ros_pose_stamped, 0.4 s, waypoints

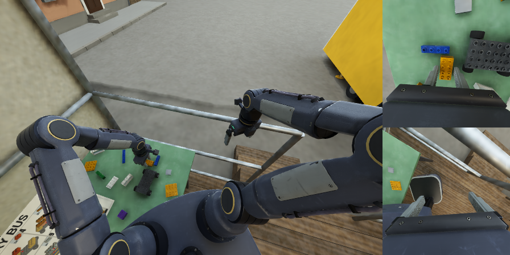R 291 -341 295, 0 0 -100, 0 -100 0, 110. L 460 107 32, 0 0 -100, -82 57 0, 38. Base. Camera 43 -26 805, 58 -21 -79, -34 -94 0
right_pose: {position: {x: 0.2907, y: -0.3406, z: 0.2949}, orientation: {x: -1.000, y: 0.000, z: 0.001, w: 0.001}}
right_gripper: {position: 0.1100}
left_pose: {position: {x: 0.4602, y: 0.1066, z: 0.0321}, orientation: {x: -0.465, y: 0.886, z: 0.000, w: 0.001}}
left_gripper: {position: 0.0380}
base: {forward: 0.0000, left: 0.0000, turn_left: 0.000}

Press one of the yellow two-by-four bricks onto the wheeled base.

right_pose: {position: {x: 0.2915, y: -0.3406, z: 0.2946}, orientation: {x: -1.000, y: 0.000, z: 0.000, w: 0.001}}
left_pose: {position: {x: 0.4605, y: 0.1064, z: 0.0321}, orientation: {x: -0.468, y: 0.884, z: 0.002, w: -0.002}}
left_gripper: {position: 0.0000}
base: {forward: 0.0004, left: -0.0001, turn_left: -0.001}
